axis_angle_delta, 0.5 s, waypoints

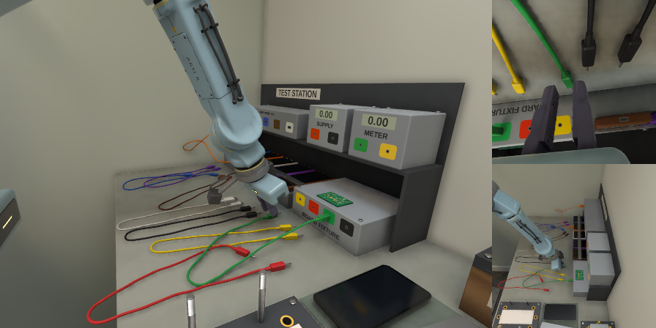R 655 0 29, 42 4 -91, -8 100 0, 17. Base. Camera 380 -433 275, 44 85 -28, 89 -45 2

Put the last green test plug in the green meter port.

position: 0.6 0.1 -1.3; rotation: -0.19 -0.98 -0.08 0.1
base: 0.0 0.0 0.0
